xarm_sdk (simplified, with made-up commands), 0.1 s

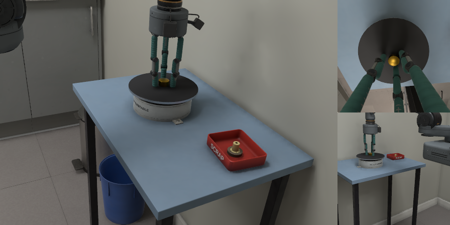R 599 200 88, -1 0 -100, 57 -82 0, 42. Camera 161 -579 477, 45 75 -48, 88 -48 7
arm.set_servo_cartesian([599.2, 199.7, 88.3, -179.9, 0.3, 35.1])
arm.set_gripper_position(276)

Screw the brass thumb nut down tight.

arm.set_servo_cartesian([599.2, 199.7, 109.3, -179.9, 0.2, 35.1])
arm.set_gripper_position(315)
